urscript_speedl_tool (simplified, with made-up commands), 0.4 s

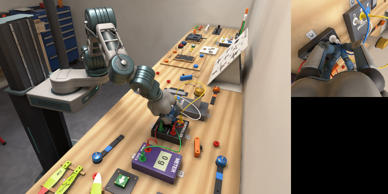R 111 503 628, 45 82 34, 89 -40 -21, 6, tips 0 -9 153, 17 0 157, 0 16 156, -7 0 153. Base. Camera 570, 0 55 84, 100 -1 0

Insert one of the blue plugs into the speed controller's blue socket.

speedl(in_tool([-0.009, -0.008, 0.014, 0.00, 0.00, 0.00]), a=5)
rq_move(255)
set_thumb([0.000, 0.000, 0.000])
set_index([0.000, 0.000, 0.000])
set_middle([0.000, 0.000, 0.000])
set_ring([0.000, 0.000, 0.000])
set_base([0.000, 0.000, 0.000])
